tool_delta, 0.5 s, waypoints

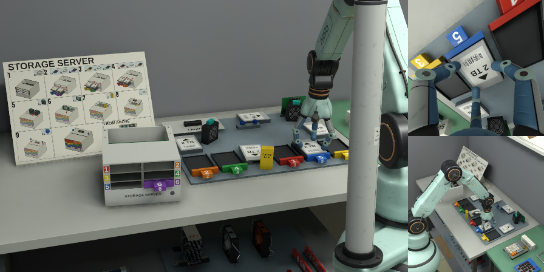R 348 723 1510, 0 100 0, -72 0 69, 64, tips 0 -40 147, 35 20 146, -34 20 146. Base. Camera 763, 1 43 90, 100 -2 0

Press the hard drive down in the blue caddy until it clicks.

R500500518500500500503t500499500i501502500m497502500 B500500500
